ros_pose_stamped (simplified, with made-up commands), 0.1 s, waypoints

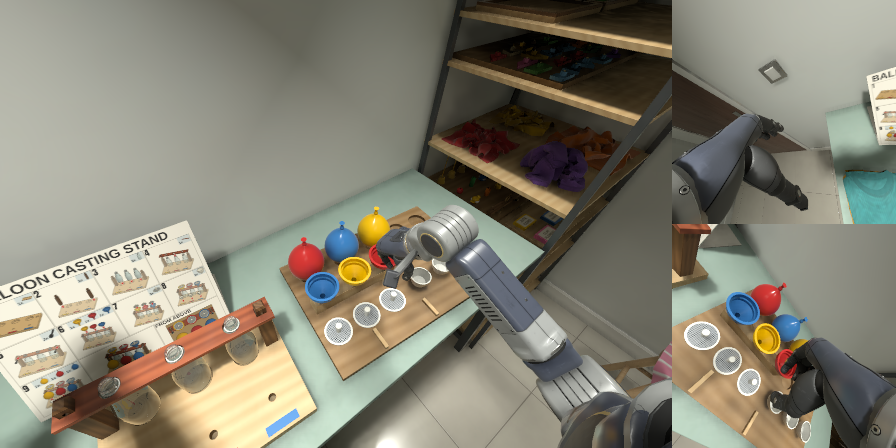R 493 -199 1007, 3 -25 -97, 85 52 -11, 18, tips 15 23 124, 15 70 125, 6 43 74, -10 40 66, -21 39 60. L 161 683 1245, 0 -1 -100, -60 -80 1, 96, tips 15 12 123, 21 -106 124, 4 -106 125, -13 -107 122, -28 -104 102. Base. Camera 114 -10 1547, 71 -9 -70, -13 -99 0
right_pose: {position: {x: 0.4932, y: -0.1995, z: 1.0071}, orientation: {x: 0.480, y: 0.868, z: -0.105, w: 0.076}}
right_gripper: {position: 0.0185}
right_thumb: {thumb_x: 0.0147, thumb_y: 0.0232, thumb_z: 0.1242}
right_index: {index_x: 0.0151, index_y: 0.0698, index_z: 0.1254}
right_middle: {middle_x: 0.0064, middle_y: 0.0435, middle_z: 0.0743}
right_ring: {ring_x: -0.0100, ring_y: 0.0403, ring_z: 0.0660}
right_little: {little_x: -0.0215, little_y: 0.0394, little_z: 0.0597}
left_pose: {position: {x: 0.1614, y: 0.6833, z: 1.2446}, orientation: {x: 0.948, y: -0.317, z: 0.001, w: 0.003}}
left_gripper: {position: 0.0960}
left_thumb: {thumb_x: 0.0151, thumb_y: 0.0120, thumb_z: 0.1231}
left_index: {index_x: 0.0211, index_y: -0.1057, index_z: 0.1242}
left_middle: {middle_x: 0.0040, middle_y: -0.1062, middle_z: 0.1253}
left_ring: {ring_x: -0.0125, ring_y: -0.1069, ring_z: 0.1215}
left_little: {little_x: -0.0281, little_y: -0.1044, little_z: 0.1022}
base: {forward: 0.0000, left: 0.0000, turn_left: 0.000}

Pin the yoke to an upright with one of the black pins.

right_pose: {position: {x: 0.5145, y: -0.2955, z: 0.9825}, orientation: {x: 0.471, y: 0.852, z: -0.122, w: 0.196}}
right_gripper: {position: 0.0188}
right_thumb: {thumb_x: 0.0145, thumb_y: 0.0229, thumb_z: 0.1243}
right_index: {index_x: 0.0148, index_y: 0.0701, index_z: 0.1254}
right_middle: {middle_x: 0.0060, middle_y: 0.0433, middle_z: 0.0744}
right_ring: {ring_x: -0.0098, ring_y: 0.0411, ring_z: 0.0654}
right_little: {little_x: -0.0207, little_y: 0.0387, little_z: 0.0594}
left_pose: {position: {x: 0.1615, y: 0.6828, z: 1.2449}, orientation: {x: 0.948, y: -0.317, z: 0.002, w: 0.003}}
base: {forward: -0.0001, left: 0.0000, turn_left: -0.001}
